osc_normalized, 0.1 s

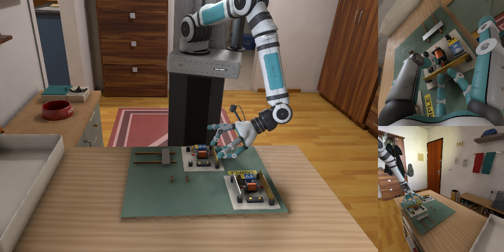R 529 182 57, 23 -81 -54, -14 52 -84, 30, tips 0 -23 146, 100 -32 139, 13 19 146, -14 19 146, -104 -34 137. Base. Camera 1459 221 618, -88 -14 -46, -18 98 4

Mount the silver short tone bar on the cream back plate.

[0.003, -0.003, 0.017, 0.000, 0.000, 0.000, 0.61, 0.000, 0.000, 0.000, 0.011, -0.005, -0.009, 0.000, 0.000, 0.000, 0.000, 0.000, 0.000, 0.000, 0.000, 0.000, 0.000, 0.000, 0.000]
